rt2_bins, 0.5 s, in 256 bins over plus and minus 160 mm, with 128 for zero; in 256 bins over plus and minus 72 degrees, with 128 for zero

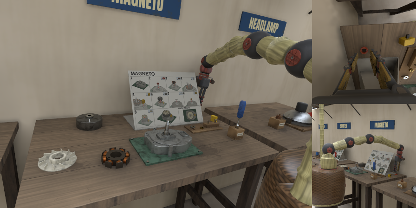R 856 146 60, -6 16 -99, -93 -36 -1, 41. Base. Camera -292 526 405, 95 -10 -30, -8 -99 10

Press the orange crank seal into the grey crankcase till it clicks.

0 129 127 106 129 128 127 175 128 128 128
